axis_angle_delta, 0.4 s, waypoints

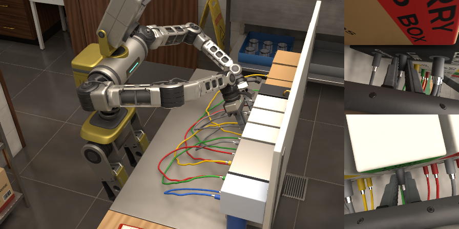R 550 48 182, 44 -16 -89, 1 -98 18, 14. L 548 242 117, 60 -66 -46, 0 -56 83, 14. Base. Camera 812 -1283 1297, -31 72 -62, 93 36 -4

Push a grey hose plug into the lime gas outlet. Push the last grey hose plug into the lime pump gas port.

right position: 0.2 -0.1 0.0; rotation: 0.50 -0.38 -0.78 0.4; gripper: 2.9
left position: 0.2 0.0 0.0; rotation: 0.33 0.27 0.91 0.2; gripper: 2.9
base: 0.1 0.0 0.0
